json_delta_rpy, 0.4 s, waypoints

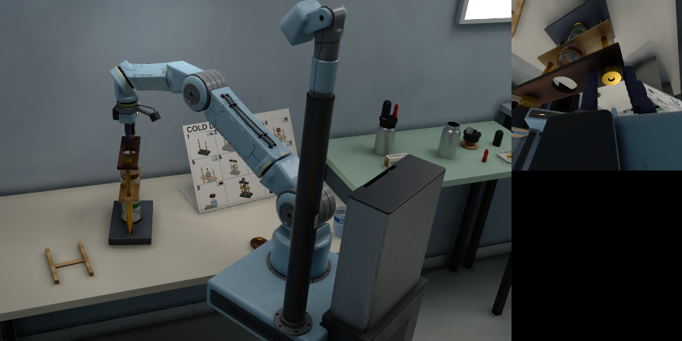R 743 -18 294, 0 -1 -100, 58 -82 1, 34. Base. Camera -628 1089 1159, 54 -69 -49, -76 -64 6

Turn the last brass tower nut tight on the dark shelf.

{"arm": {"position": {"x": -6.4, "y": -12.2, "z": 0.5}, "rotation": {"roll": 0.4, "pitch": 0.4, "yaw": 49.2}}, "base": {"forward": -0.1, "left": -0.1, "turn_left": 0.0}}
